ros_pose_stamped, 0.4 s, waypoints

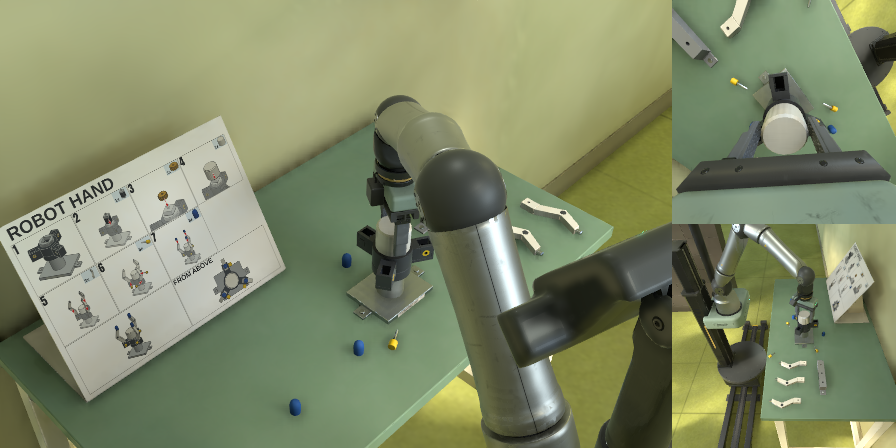R 500 -248 139, -1 0 -100, -84 54 1, 67. Base. Camera -166 577 1073, 53 -54 -65, -72 -70 0
pose: {position: {x: 0.5001, y: -0.2484, z: 0.1392}, orientation: {x: 0.478, y: -0.878, z: -0.002, w: 0.003}}
gripper: {position: 0.0670}
base: {forward: 0.0000, left: 0.0000, turn_left: 0.000}

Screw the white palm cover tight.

pose: {position: {x: 0.4996, y: -0.2481, z: 0.1398}, orientation: {x: 0.807, y: -0.591, z: -0.001, w: 0.000}}
base: {forward: 0.0000, left: -0.0002, turn_left: 0.000}
